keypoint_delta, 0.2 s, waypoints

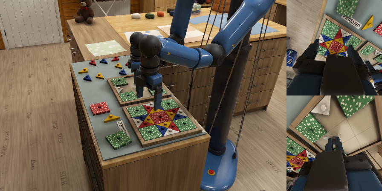R -22 657 1167, -1 100 1, 8 -1 100, 12. L 29 558 842, 0 100 0, -63 0 78, 94. Base. Camera 1610, 1 54 84, 100 -2 0

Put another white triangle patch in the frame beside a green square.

R529500455500501512507501486 L500500500 B500500500
